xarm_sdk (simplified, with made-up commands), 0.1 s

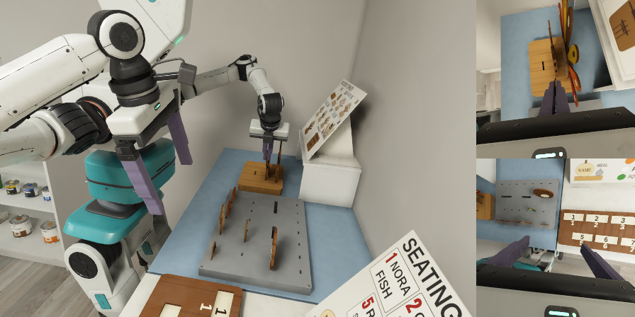R 314 -294 280, 17 26 -95, 3 -97 -25, 128. L 429 265 135, -3 49 -87, 100 6 0, 3. Base. Camera 529 -724 531, -19 90 -39, 97 24 7
right.set_servo_cartesian([313.7, -294.3, 280.3, -165.0, -9.8, -1.1])
right.set_gripper_position(850)
left.set_servo_cartesian([429.2, 265.4, 134.6, -180.0, -29.2, 93.4])
left.set_gripper_position(22)
base.move(0.0, 0.0, 0.0)

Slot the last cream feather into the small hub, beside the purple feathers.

right.set_servo_cartesian([313.8, -294.3, 280.2, -165.0, -9.8, -1.1])
left.set_servo_cartesian([430.9, 292.6, 142.0, -179.5, -34.6, 93.2])
left.set_gripper_position(2)
base.move(0.0, -0.1, 0.0)
